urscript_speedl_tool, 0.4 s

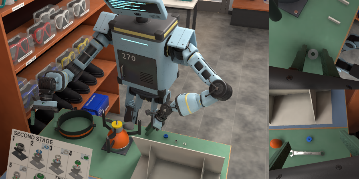R -480 1064 1278, -8 81 -59, -99 0 14, 110. L 64 1244 1418, -53 85 4, 7 0 100, 32. Base. Camera 1259, 0 56 83, 100 1 0

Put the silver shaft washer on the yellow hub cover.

speedl(in_tool([0.000, 0.000, 0.000, 0.00, 0.00, 0.00]), a=5) # right
rq_move(0) # right
speedl(in_tool([0.001, 0.001, 0.000, 0.00, 0.00, 0.00]), a=5) # left
rq_move(255) # left
set_base([0.000, 0.000, 0.000])
